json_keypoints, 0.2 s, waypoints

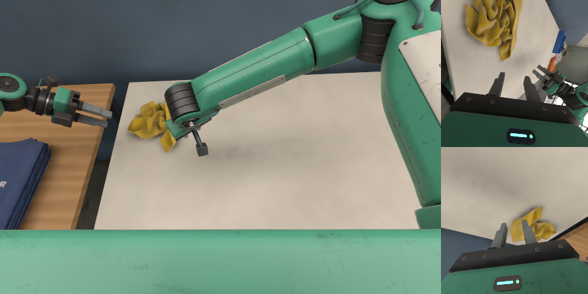R 513 89 152, 38 7 -92, -53 83 -16, 33. L 531 342 183, 12 -79 -60, 0 -60 80, 43. Base. Head 0 57. Camera 125 3 668, 54 0 -84, 0 -100 0
{"right": {"points": [467.2, 80.8, 263.0, 526.8, 67.0, 156.3, 498.3, 111.5, 148.1]}, "left": {"points": [517.4, 436.6, 255.1, 531.3, 322.6, 208.3, 531.1, 360.5, 158.1]}, "base": [0.0, 0.0, 0.000], "head": [-0.002, 1.000]}

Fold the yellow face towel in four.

{"right": {"points": [456.8, 116.8, 228.4, 520.0, 95.4, 125.6, 505.1, 143.1, 118.8]}, "left": {"points": [516.9, 438.8, 254.7, 531.5, 324.7, 208.4, 530.9, 362.3, 158.0]}, "base": [0.0, 0.3, 0.000]}
